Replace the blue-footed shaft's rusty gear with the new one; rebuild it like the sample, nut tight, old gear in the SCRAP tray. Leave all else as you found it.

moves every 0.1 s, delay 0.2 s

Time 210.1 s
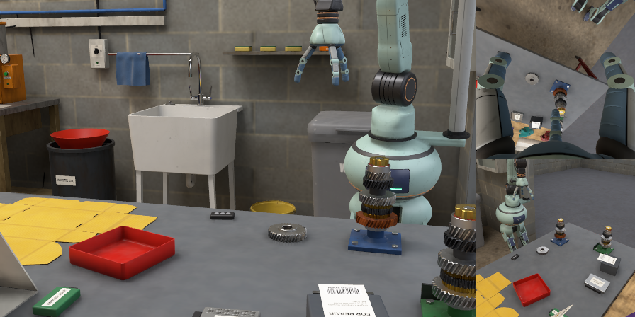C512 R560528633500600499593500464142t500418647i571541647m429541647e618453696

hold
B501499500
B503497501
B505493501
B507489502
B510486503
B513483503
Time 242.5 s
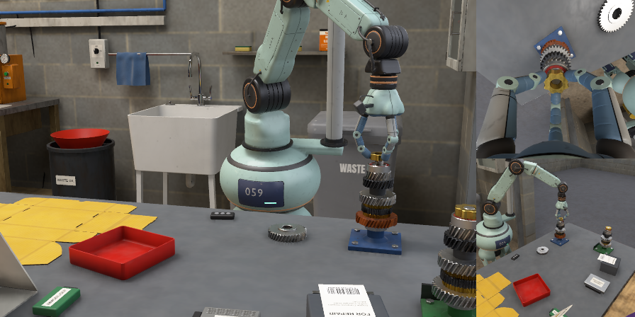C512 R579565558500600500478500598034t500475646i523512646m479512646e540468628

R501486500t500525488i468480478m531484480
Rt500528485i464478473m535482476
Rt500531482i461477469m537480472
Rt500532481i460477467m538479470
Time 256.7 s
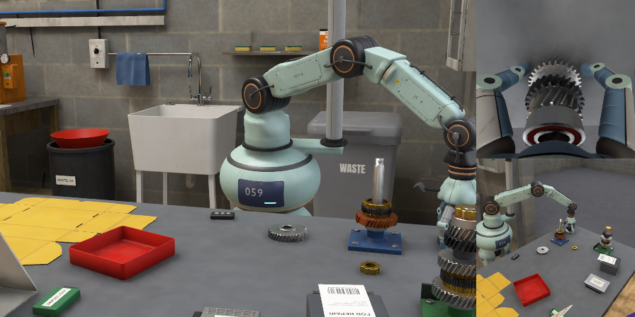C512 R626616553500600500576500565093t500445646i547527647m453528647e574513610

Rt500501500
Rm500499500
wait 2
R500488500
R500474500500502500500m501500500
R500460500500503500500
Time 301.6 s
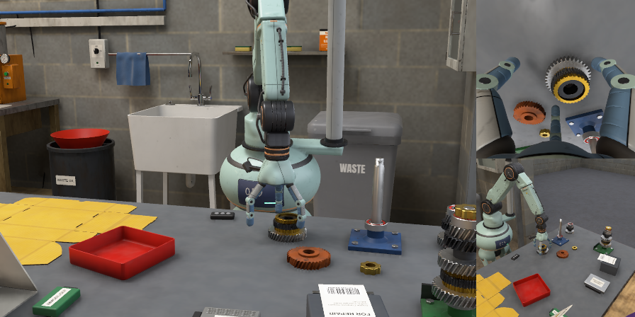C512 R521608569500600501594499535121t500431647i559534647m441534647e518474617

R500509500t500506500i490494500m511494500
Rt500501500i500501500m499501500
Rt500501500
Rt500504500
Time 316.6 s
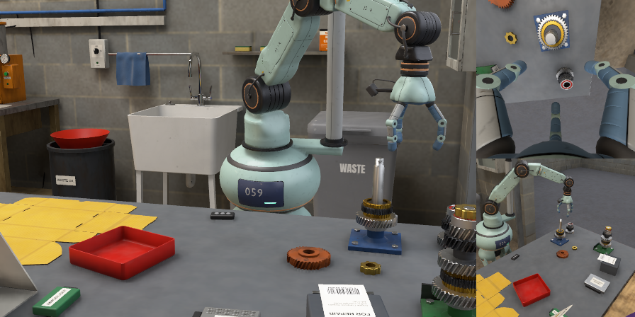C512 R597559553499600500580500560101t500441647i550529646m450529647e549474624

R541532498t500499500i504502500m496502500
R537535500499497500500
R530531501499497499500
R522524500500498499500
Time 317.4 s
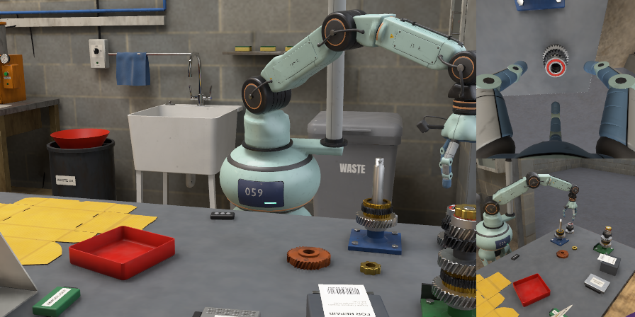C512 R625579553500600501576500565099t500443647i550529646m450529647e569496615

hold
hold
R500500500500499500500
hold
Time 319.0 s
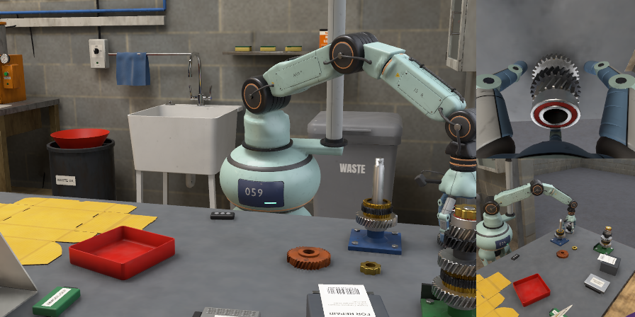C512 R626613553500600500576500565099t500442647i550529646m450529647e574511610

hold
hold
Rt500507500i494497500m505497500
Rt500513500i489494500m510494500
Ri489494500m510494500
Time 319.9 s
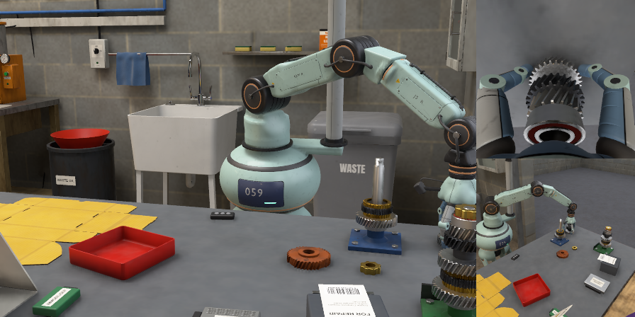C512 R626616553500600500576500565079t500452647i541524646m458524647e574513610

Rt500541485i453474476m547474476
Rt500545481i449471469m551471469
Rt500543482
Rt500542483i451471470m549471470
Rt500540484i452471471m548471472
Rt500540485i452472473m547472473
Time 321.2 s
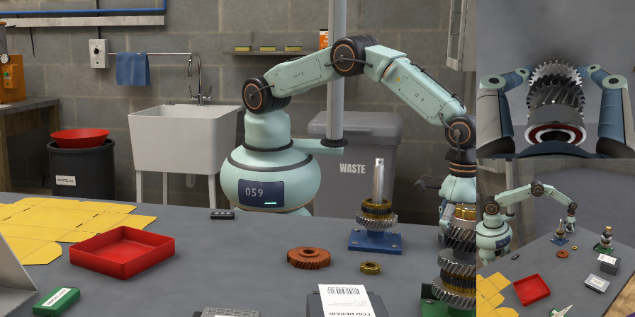C512 R626614553500600500576500565074t500455646i539523646m461523646e574512610

hold
R500487501500501500500
R500476501500502500500
R498466501500502500500
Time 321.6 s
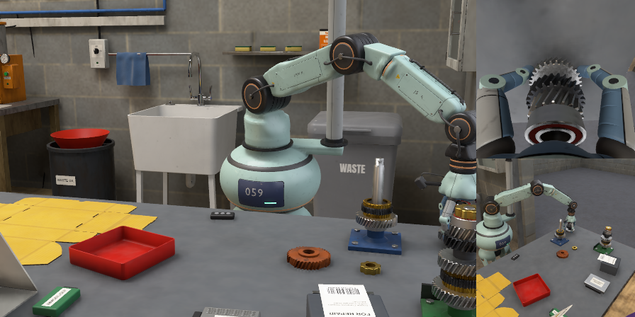C512 R626613552500600500576500565074t500455646i539523646m461523646e574511610

R494462501500503500500
R488454502500503500500
R483448502500503500500
R479445503500504500500
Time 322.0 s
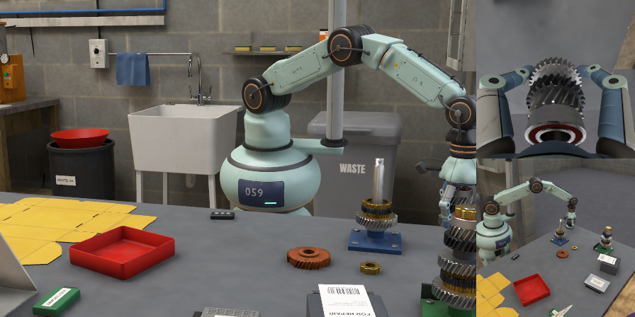C512 R625602553500600500578500563074t500455646i539523646m461523646e572504612

R477445503500504500500
R477444503500504500500
R476445503500504500500
R474451504500504500500
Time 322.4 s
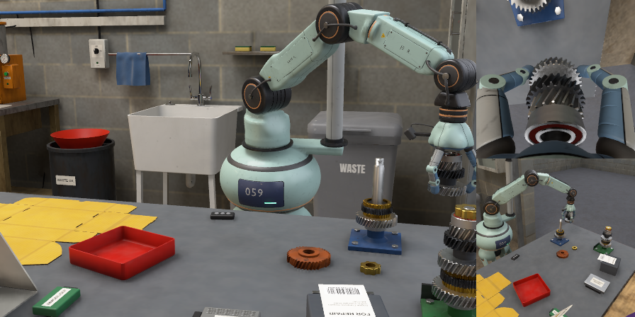C512 R617581554500600500581500558074t500455646i539523646m461523646e564490617

R470458504500504500500
R463471505501504500500
R457483505501504500500
R455492506500504500500
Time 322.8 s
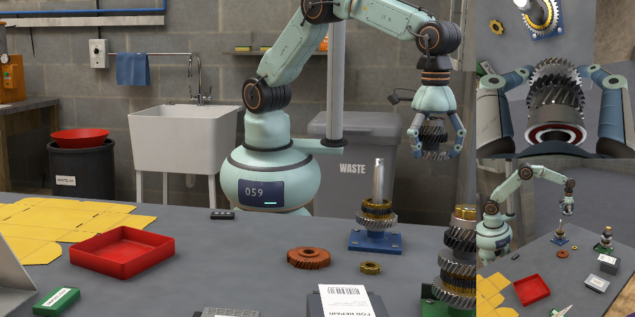C512 R606562555500600499585500553074t500455646i539523646m461523646e554478623

R457496506500504501500
R465498505500503501500
R475499504500502500500
R485501503
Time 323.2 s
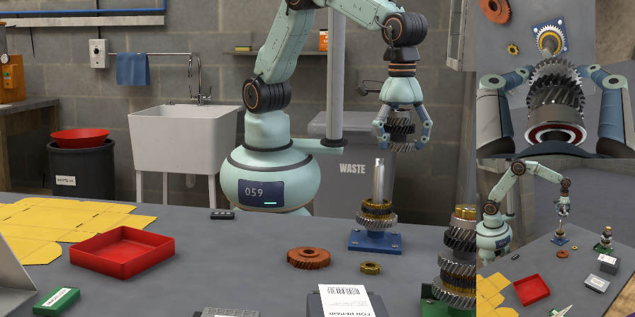C512 R587559557500600500588500548074t500455646i539523646m461523646e543469628

R493504501
R498508501
R500510501
R500511501
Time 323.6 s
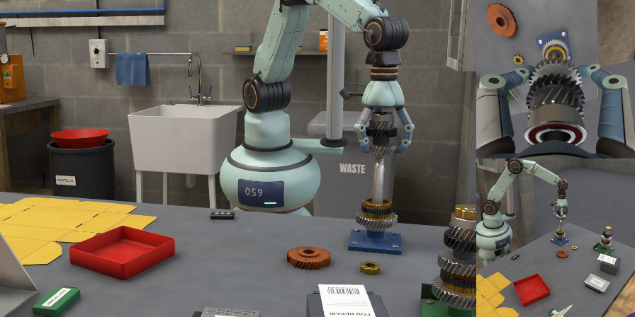C512 R579561558501600500589500546074t500455646i539523646m461523646e540467629

R500511501
R500515500500501500500
R499518501
R500520501500500500500
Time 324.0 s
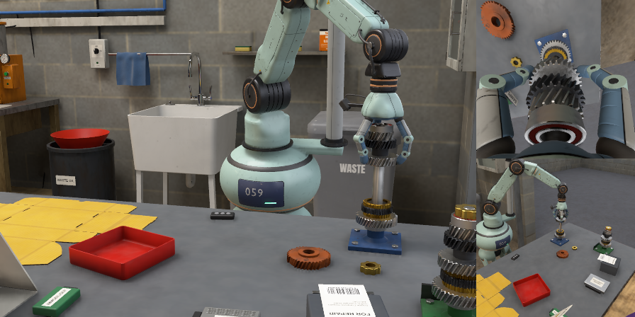C512 R580568558500600500589500546074t500455646i539523646m461523646e541469627

R500520501
R500520501
R500519501
R500517500i454471473
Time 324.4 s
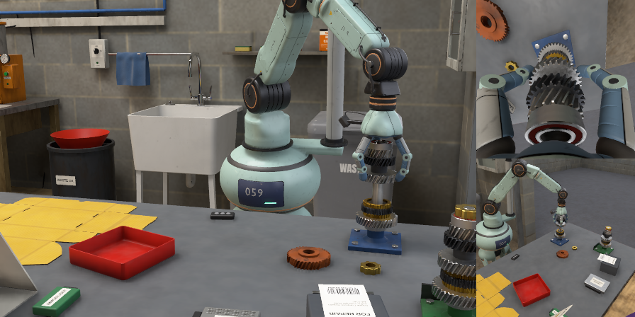C512 R579579558500600500589500546074t500455646i539523646m461523646e542472623

R500513500
R500509501
R500506501
R500502501
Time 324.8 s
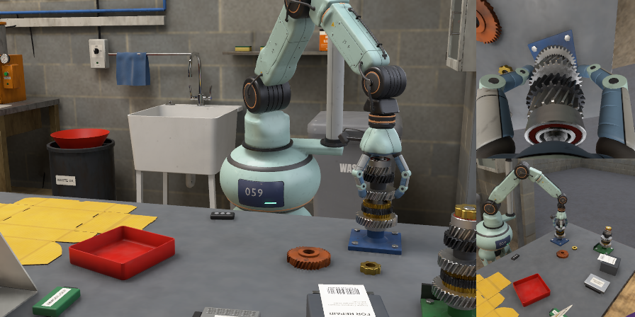C512 R579588558500600500589500546074t500455646i539522646m461523646e544476620

hold
hold
R500501500t500521495i474484491m526484491
Rt500500501i500500501m500500501
Rt500498500i502501500m498501500
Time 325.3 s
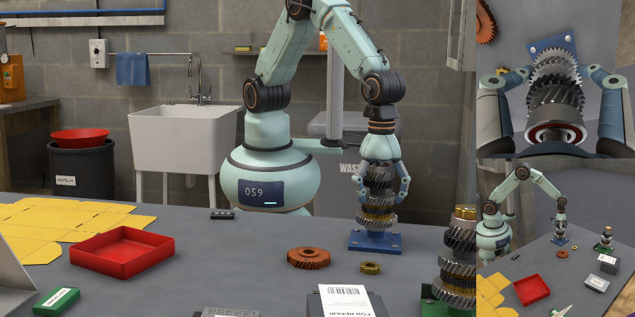C512 R579591558500600500589500546074t500455646i539522646m461523646e545477619

Rt500496500i503502500m497502500
Rt500491500i508505500m491505500
Rt500487500i511507500m488506500
Rt500491500i508505500m492505500
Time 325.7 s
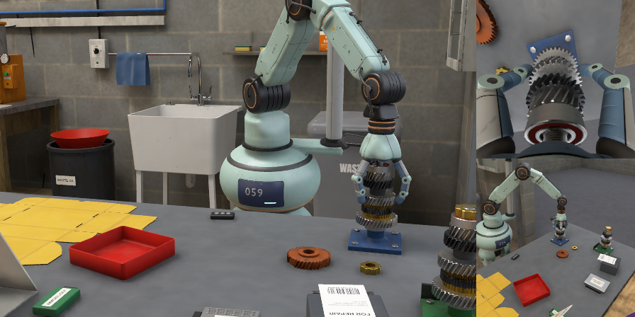C512 R580591558500600500589500546081t500451646i542524647m458524647e545477619

Rt500497500m497502500
hold
Ri499500500
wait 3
R500488500500496500500
R500474500500492500500
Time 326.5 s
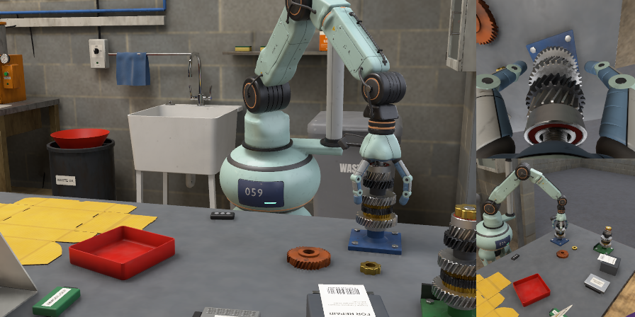C512 R580591558500600500589500546100t500442647i550530647m450529647e545477619

R500461500500489500500
R500453500500486500500
R500450500500485500500
R500453499500486500500
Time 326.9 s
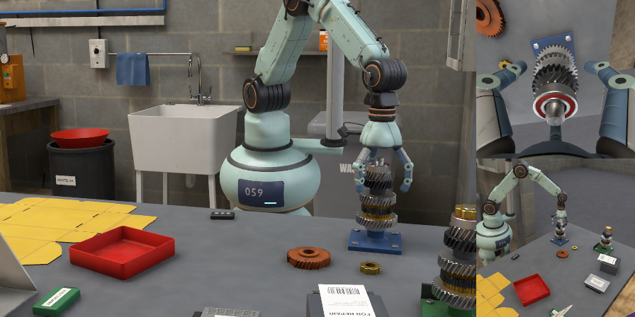C512 R579581558500600500584500555100t500442647i550530647m450529647e543473622

R499463496500488500500
R497475489500489500500t500505500i495497500m504497500
R493486477500488500500t500511500i490494500m509494500
R489496466501486500500t500511500i490494500m509494500
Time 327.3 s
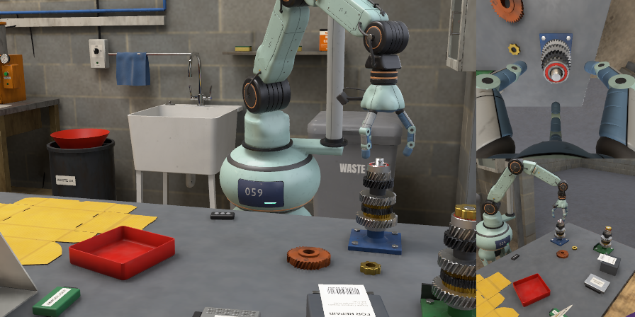C512 R579562557500600500571500571100t500442647i550530647m450529647e540468628

R486503457501485500500t500508500i490494500m510494500
R486509453500485500500t500508500i490494500m510494500
R486520456499484500500t500501500i499499500m501499500
R488531462499483500500t500512498i486491497m514492497
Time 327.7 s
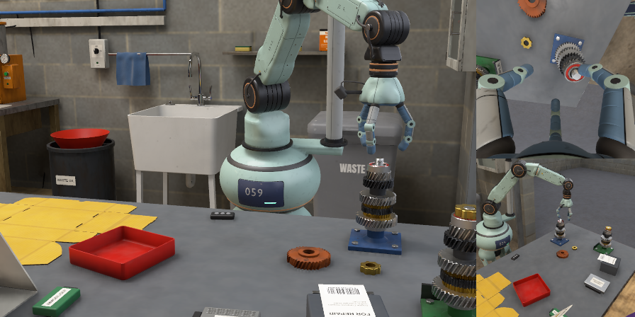C512 R575558544500600501555499584078t500453647i540524647m459524647e540474620

R491540472499483500500t500504500i496498500m505498500
R494547479499484500500t500505500i497498500m504498500
R495550483499484500500t500508499i490495498m510494498
R495549484499485500500t500502500i502501500m499501500
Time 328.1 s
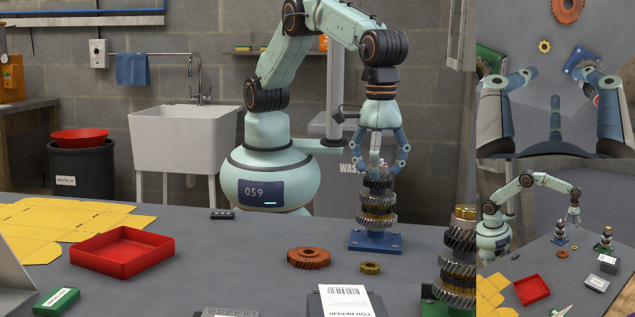C512 R570570528500600501532499595056t500462646i530517646m469517646e541489607

R496542486499487500500m498501500
R496533490499490500500t500497501
R497521494499493500500
R499512496500496500500
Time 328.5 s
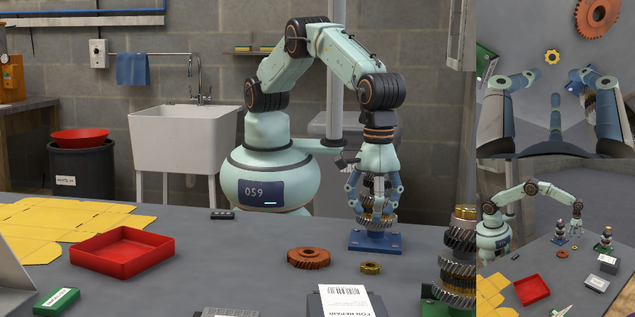C512 R568589521500600501513499599049t500466646i527516645m473516646e542502599

R500505498
R500503499
hold
hold
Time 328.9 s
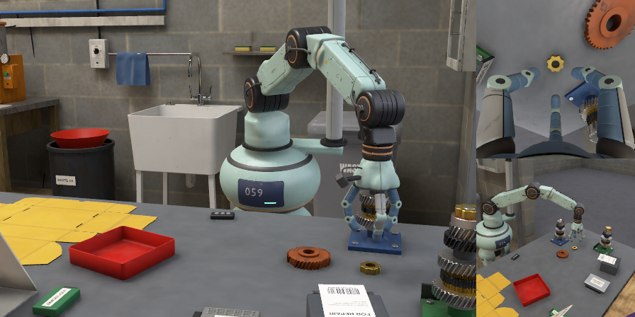C512 R567597519500600501503499600057t500463646i532519646m468518646e542507597

hold
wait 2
R500509500
R499520500499499500500
R499529501
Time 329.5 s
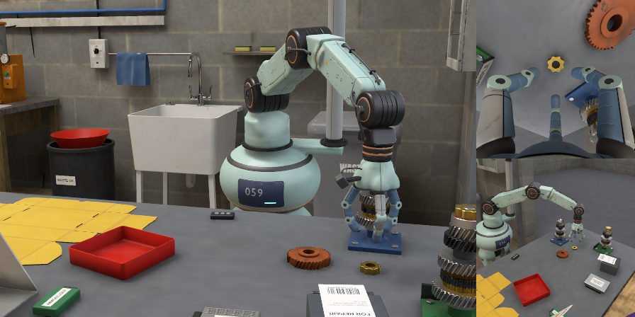C512 R567597518500600500504500600058t500463646i532519646m468518646e542507597

R500532501500500500500
R500529500
R500523500
R500518500
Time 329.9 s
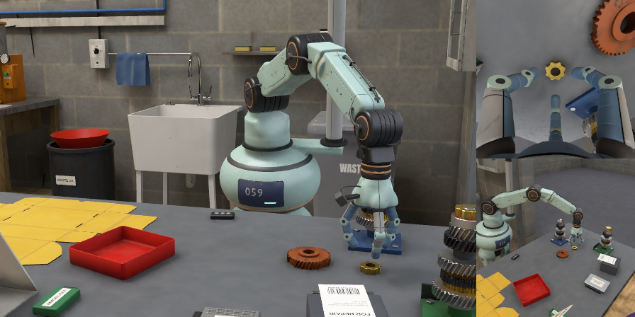C512 R567608519500600500503500600058t500463646i532519646m468518646e543512595

R500514501
R500508500
hold
hold
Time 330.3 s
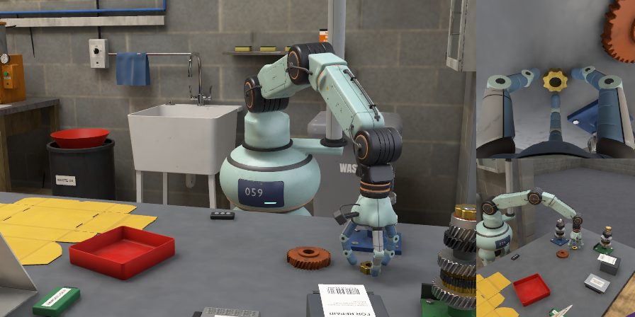C512 R567616519500600500503500600058t500463646i532519646m468518646e543517593

Rt500506500i496497500m505497500
Rt500512500i490494500m510494500
Rt500512500
Rt500507500i490495500m509495500
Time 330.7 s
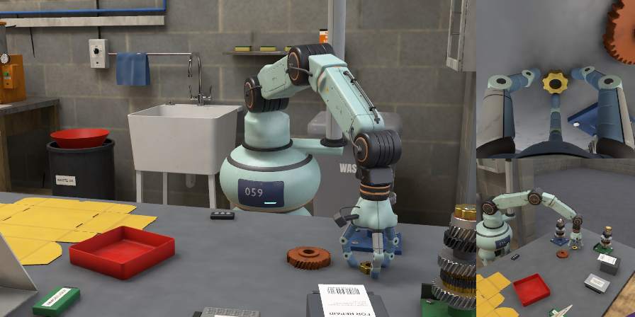C512 R567617519500600500503500600053t500466647i531518646m470517646e543517593

Rt500499500i496498500m504498500
Rt500508497i491495496m509495496
Rt500524488i473484484m528484483
Rt500537478i460477468m541477467
Rt500539474i456475461m544475461
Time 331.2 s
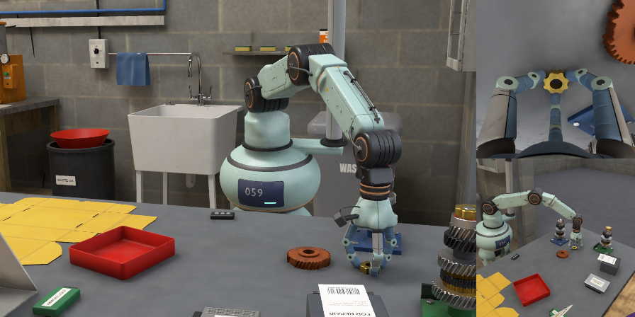C512 R567617519500600500503500600037t500473647i524513647m477513647e543517593

hold
Rt500536476i456474461
hold
Rt500535477m543476462
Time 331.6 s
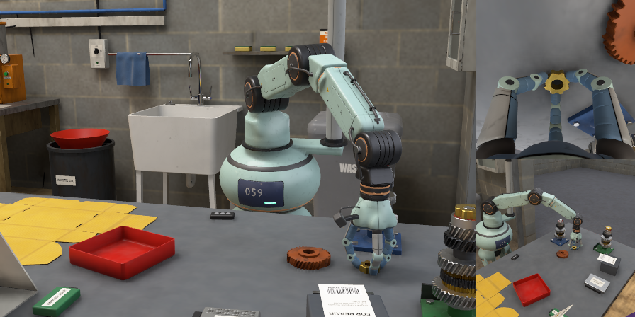C512 R567617519500600500503500600033t500478645i523514646m479512645e543517593

R500498500
R500491500500499500500
R500482500500498500500
R500470502500498500500
R501461504500498500500
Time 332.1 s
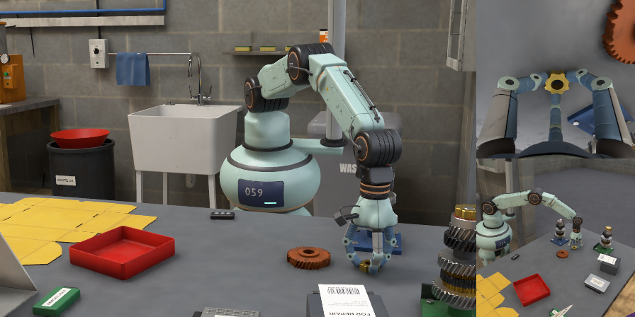C512 R567616519500600500502500600033t500478645i523514646m479512645e543516594

R502453505500497500500
R502449507500497500500
R503448510500497500500
R504449515501497500500i457473460m543477462
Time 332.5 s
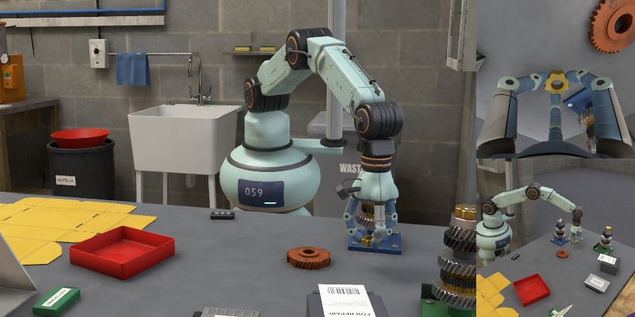C512 R567600520500600500499500600033t500478645i523514646m479512645e542506597

R506451520501497500500
R508453523500497500500
R509456527500497500500
R510460530501497500500
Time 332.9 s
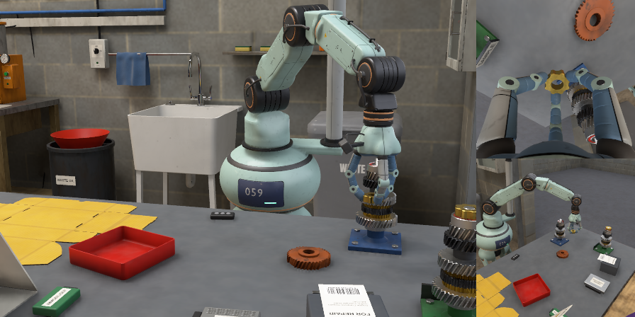C512 R569578526500600499494501600033t500478645i523513646m479512645e541491605

R511471535501497500500
R512483538501497500500
R513493540501497500500
R512499539501497500500
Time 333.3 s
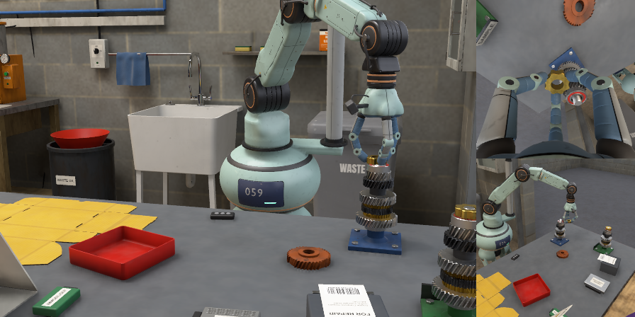C512 R573562539500600499490501599033t500478645i523513646m479513645e540477617

R510502531
R507501522500499500500
R504501511
hold
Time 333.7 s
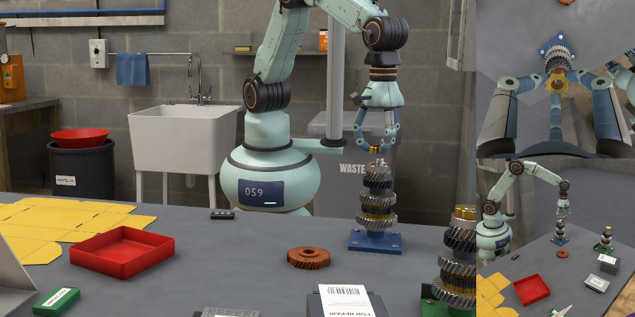C512 R578561555500600500486500599033t500478645i523513646m479513645e540468627

R500500500501500500500t500535478i456474459
hold
hold
R500506499
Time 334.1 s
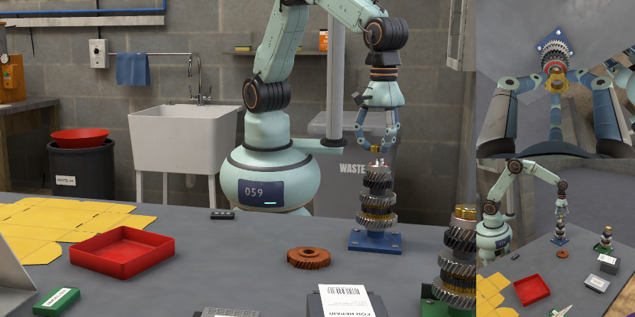C512 R579561558500600500485500599033t500478645i523513646m479513645e540467629

R500511498
R500512499
R500510500
R500509500
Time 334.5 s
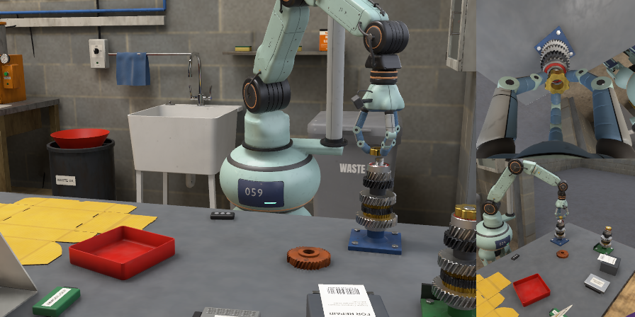C512 R579563558500600500486500599033t500478645i523513646m479513645e540468628

R500509500
hold
R499502501
hold
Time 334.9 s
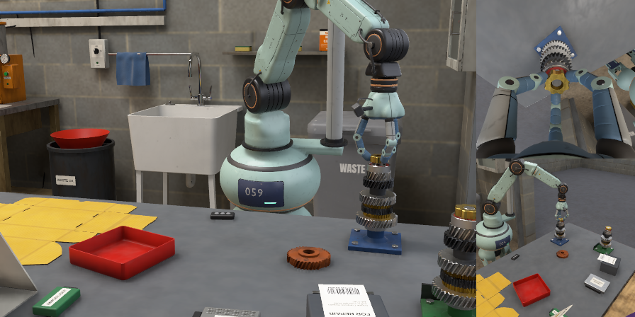C512 R580567558500600500486500599033t500477645i523513646m479512645e541469627

hold
R499502501500522500500
R499502501500545500500
R499502501500554500500
R499502501500554500500
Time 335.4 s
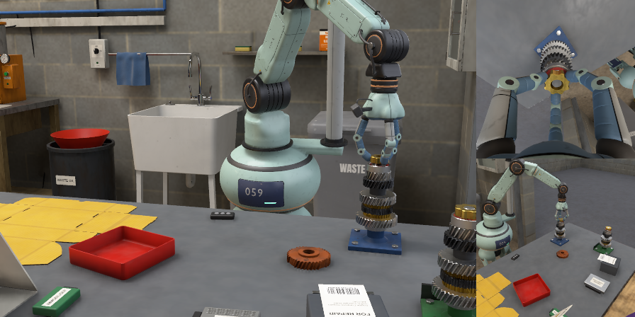C512 R580567558500600500498500600033t500477645i523513645m479512645e541469627

R500502501500555500500
R500502502500555500500
R500502502500554500500
R501502502500555500500
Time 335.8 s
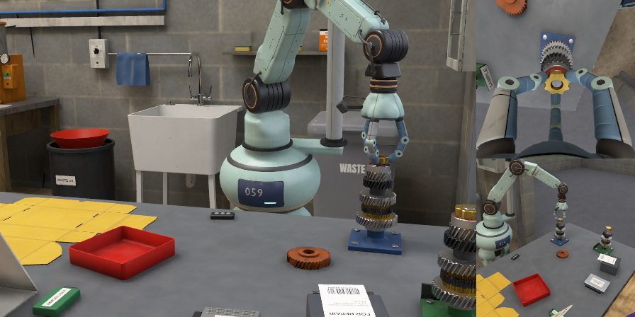C512 R579567557500600500562500578033t500477645i523513645m479512645e541469627

R501502501500555500500
R501502501500555500500
R502502501500554500500
R502502501500554500500
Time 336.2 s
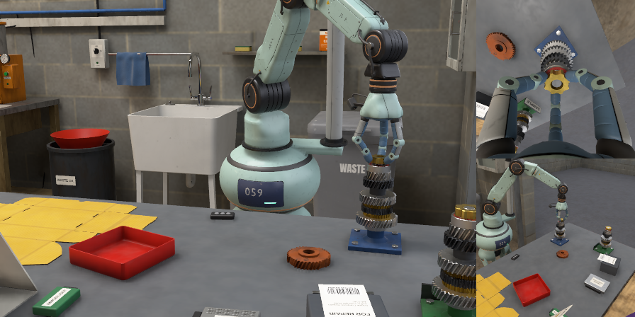C512 R579568558500600500600500499033t500477645i523513645m479512645e541469627

R502502501500555500500
R502502500500555500500
R502501500500554500500
R502501500500555500500
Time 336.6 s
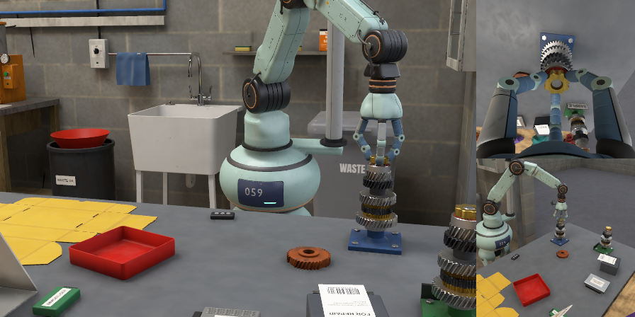C512 R579568558500600500569500428033t500477645i523513645m479512645e541469627

R502501500499555500500
R502501499499555500500
R502501499500554500500
R501501499500554500500t501535478m544478463
